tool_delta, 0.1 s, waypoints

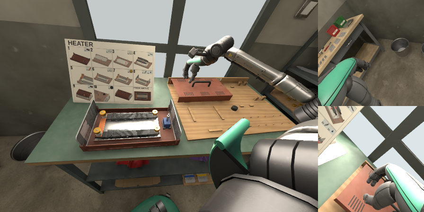R 184 301 532, -1 100 3, -33 -3 94, 26, tips 15 26 124, 23 67 125, 7 67 126, -10 40 66, -22 39 59. L -525 281 -76, 0 100 -1, 92 -1 -40, 96, tips 15 12 123, 21 -106 124, 4 -106 125, -13 -107 122, -28 -104 102. Base. Head -35 37. Camera 448, 6 70 72, 100 -9 0

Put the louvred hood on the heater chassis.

R408518502501500509501t500500500r500500500l500500500 L500500499500501501500 B500501500 E503499
